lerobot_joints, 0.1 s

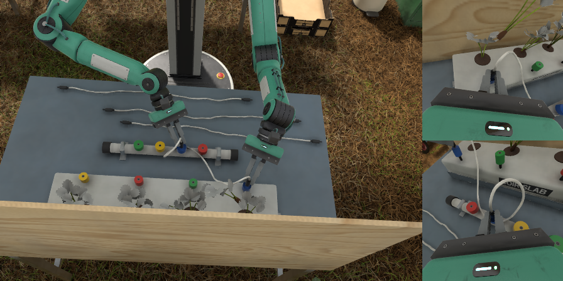R joints 67 24 -82 92 -146 49 48, 709 31 82, 65 43 -63, 55 -84 0, 10. L joints 44 11 -5 74 33 -64 158, 853 245 142, 77 -33 -54, -41 -91 -2, 11. Torso joints 656. Base. Camera 1253 77 1122, -47 5 -88, -3 100 7
{"right_j1.pos": 67.1, "right_j2.pos": 23.5, "right_j3.pos": -82.1, "right_j4.pos": 92.2, "right_j5.pos": -146.1, "right_j6.pos": 49.3, "right_j7.pos": 47.8, "right_grip.pos": 9, "left_j1.pos": 44.3, "left_j2.pos": 10.8, "left_j3.pos": -5.1, "left_j4.pos": 74.1, "left_j5.pos": 32.7, "left_j6.pos": -64.1, "left_j7.pos": 157.8, "left_grip.pos": 10, "t1.pos": 656.0, "forward.pos": 0.0, "left.pos": 0.0, "turn_left.pos": 0.0}

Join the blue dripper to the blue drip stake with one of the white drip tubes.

{"right_j1.pos": 67.2, "right_j2.pos": 22.7, "right_j3.pos": -83.1, "right_j4.pos": 90.0, "right_j5.pos": -143.4, "right_j6.pos": 49.4, "right_j7.pos": 46.2, "right_grip.pos": 0, "left_j1.pos": 44.8, "left_j2.pos": 10.6, "left_j3.pos": -5.8, "left_j4.pos": 71.2, "left_j5.pos": 32.4, "left_j6.pos": -65.0, "left_j7.pos": 157.6, "left_grip.pos": 0, "t1.pos": 653.2, "forward.pos": -0.1, "left.pos": -0.1, "turn_left.pos": 0.0}
